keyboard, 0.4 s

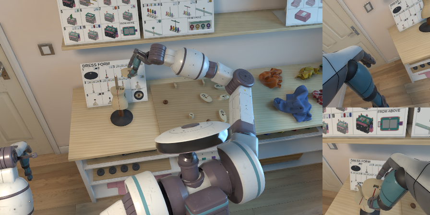R -163 938 1163, -56 83 -8, -10 3 99, 39, tips 22 17 153, 21 97 154, 9 55 78. L -582 1045 633, 0 100 0, 38 0 -92, 119, tips 22 14 152, 30 -130 154, 6 -130 154. Base. Camera 2150, 1 73 68, 100 -1 0

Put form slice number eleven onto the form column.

R> a10 w1 x15
